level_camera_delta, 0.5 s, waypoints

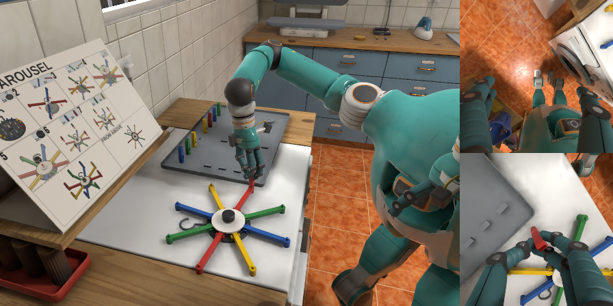R 51 525 718, 12 99 -9, 53 -15 -84, 0, tips 0 -7 144, 12 12 147, -12 -1 142. L 326 383 353, 0 100 0, -51 0 86, 126, tips 0 75 145, 12 -74 147, -12 -74 147. Base. Camera 589, 0 54 84, 100 1 0

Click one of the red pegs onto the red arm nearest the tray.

R500516500500500500501t500517492i500473485m500491495 L500500500 B500500500
